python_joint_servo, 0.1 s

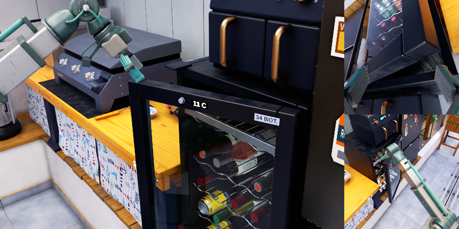R joints 5 121 107 43 -11 -88 16, 688 -93 657, 52 -23 -82, 40 92 0, 96. Torso joints 686. Base. Camera 276 -1023 981, 44 80 -41, 87 -49 -5
arm.servo_j([0.080, 2.120, 0.107, 0.043, -0.184, -1.541, 0.282])
arm.gripper.move(0.096)
torso.move(0.686)
base.move(0.000, 0.000, 0.000)

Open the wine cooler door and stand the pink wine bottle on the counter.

arm.servo_j([0.050, 2.068, 0.105, 0.042, -0.312, -1.533, 0.487])
